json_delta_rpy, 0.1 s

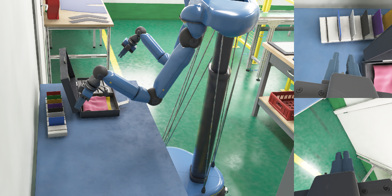R 522 -340 140, 57 0 -82, 82 0 57, 4. L 609 373 144, 50 7 -87, 14 -99 0, 20. Base. Camera 138 1868 1102, 7 -86 -50, -99 -12 8

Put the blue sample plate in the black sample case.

{"right": {"grip": 0.08}, "left": {"position": {"x": 9.4, "y": 6.4, "z": -3.6}, "rotation": {"roll": -0.1, "pitch": 0.1, "yaw": 3.1}}}
